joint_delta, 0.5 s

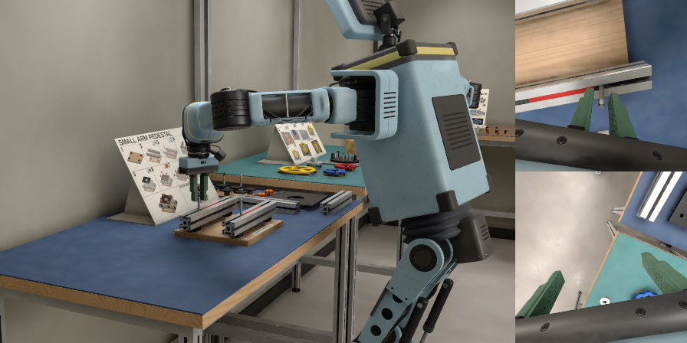R joints 129 96 -106 132 -88 95 -101, 303 -426 213, 0 0 -100, 68 74 0, 110. L joints 107 58 -102 96 88 -77 25, 495 356 114, 0 0 -100, 22 97 0, 22. Torso joints 466. Base. Camera -766 1760 525, 59 -79 -17, -80 -60 1

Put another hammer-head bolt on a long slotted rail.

R500500500501500500500500 L552589536616522420522500 B500500500
